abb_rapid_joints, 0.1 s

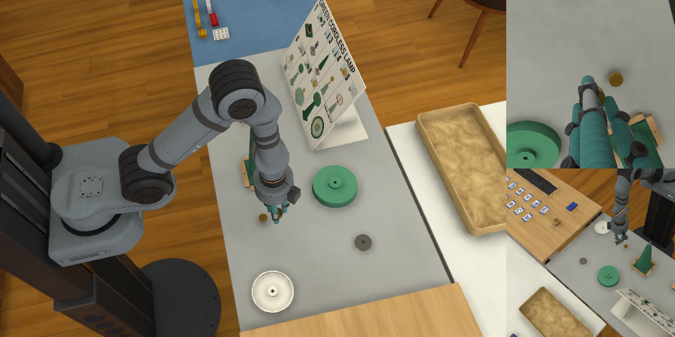R joints 6 -9 44 133 0 3 78, 487 -3 98, 0 0 -100, -97 -23 0, 30. Torso joints 864. Camera 420 -563 1244, 2 53 -85, 98 -19 -10
MoveAbsJ [5.9,-8.7,43.7,133.3,-0.5,3.4,78.0], vmax, fine, tool0;
g_MoveTo 30.1;
Set_torso [863.8];

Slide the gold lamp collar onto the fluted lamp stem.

MoveAbsJ [-3.4,1.2,34.8,134.9,-3.9,12.1,76.5], vmax, fine, tool0;
g_MoveTo 20.6;
